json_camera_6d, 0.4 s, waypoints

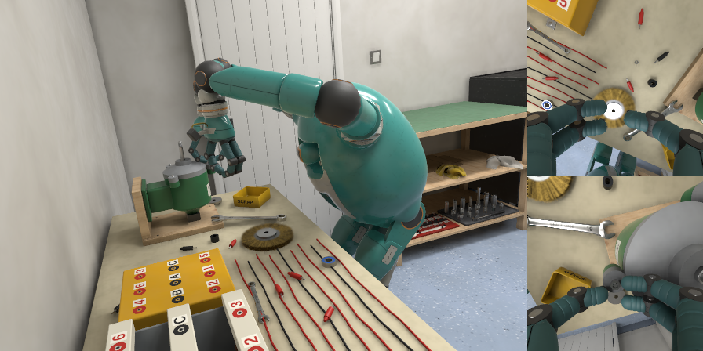R -168 -42 1204, 1 96 28, -99 4 -10, 13, tips 0 -16 130, 12 15 131, -12 14 131. L -94 -1 938, 11 95 29, -67 -14 73, 17, tips 0 18 130, 12 -17 131, -12 -16 131. Base. Camera 1282, -12 -95 -29
{"right": {"position": [-0.168, -0.042, 1.204], "rotation": [0.112, 0.273, -0.956, -0.994, 0.044, -0.104], "gripper": 0.013, "thumb": [0.000, -0.016, 0.130], "index": [0.012, 0.015, 0.131], "middle": [-0.012, 0.014, 0.131]}, "left": {"position": [-0.094, -0.001, 0.938], "rotation": [-0.738, 0.277, -0.616, -0.665, -0.144, 0.733], "gripper": 0.017, "thumb": [0.000, 0.018, 0.130], "index": [0.012, -0.017, 0.131], "middle": [-0.012, -0.016, 0.131]}, "base": [0.000, 0.000, 0.000]}

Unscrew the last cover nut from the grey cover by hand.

{"right": {"position": [-0.164, -0.039, 1.205], "rotation": [-0.486, 0.246, -0.838, -0.874, -0.120, 0.472], "gripper": 0.003, "thumb": [0.000, -0.011, 0.130], "index": [0.012, 0.010, 0.131], "middle": [-0.012, 0.009, 0.131]}, "left": {"position": [-0.094, -0.001, 0.937], "rotation": [-0.738, 0.277, -0.616, -0.666, -0.144, 0.732], "gripper": 0.017, "thumb": [0.000, 0.018, 0.130], "index": [0.012, -0.017, 0.131], "middle": [-0.012, -0.016, 0.131]}, "base": [0.000, 0.000, 0.000]}
